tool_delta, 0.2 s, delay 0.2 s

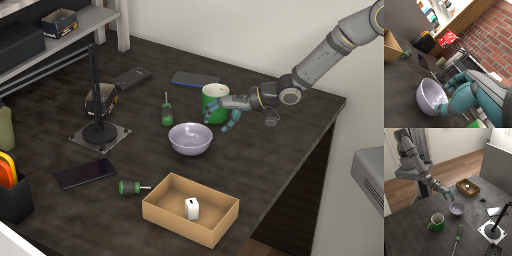R 75 866 1279, -46 88 7, -87 -47 14, 39, tips 12 13 105, 17 65 105, 3 65 105. Camera 963, 1 57 82, 100 -1 0

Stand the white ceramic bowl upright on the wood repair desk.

R497499506500500500501t500499500m500500500
